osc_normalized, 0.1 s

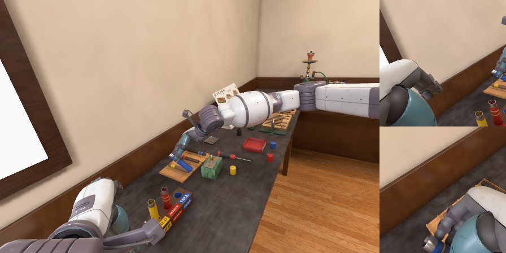R 839 -150 144, 29 62 -73, 66 -68 -31, 21, tips 22 37 153, 33 79 155, 9 79 154. L 647 228 265, 27 -38 -89, -86 32 -40, 119, tips 22 14 152, 30 -130 154, 6 -130 154. Base. Camera 327 346 592, 59 -70 -40, -79 -61 -10

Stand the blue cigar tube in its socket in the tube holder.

[-0.041, 0.046, 0.024, 0.071, -0.075, 0.068, 0.88, 0.000, 0.000, 0.000, 0.000, 0.000, 0.000, 0.000, 0.000, 0.000, 0.000, 0.000, 0.000, 0.000, 0.000, 0.000, -1.00, 0.000, 0.000, 0.000, 0.000, 0.000, 0.000, 0.000, 0.000, 0.000, 0.000, 0.000, 0.000]
